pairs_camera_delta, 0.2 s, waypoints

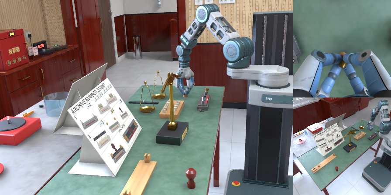R 240 -37 1961, 7 94 32, -34 -28 90, 11, tips 0 -14 157, 15 0 157, 0 16 157, -15 0 157. Base. Camera 1413, -7 -94 -33

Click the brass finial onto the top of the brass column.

position x=+0 y=-8 z=-4 grip=-11 thumb thumb_x=+0 thumb_y=+29 thumb_z=-20 index index_x=-42 index_y=+0 index_z=-35 middle middle_x=+0 middle_y=-42 middle_z=-35 ring ring_x=+41 ring_y=+0 ring_z=-34 | base forward=+0 left=+0 turn_left=+0.0
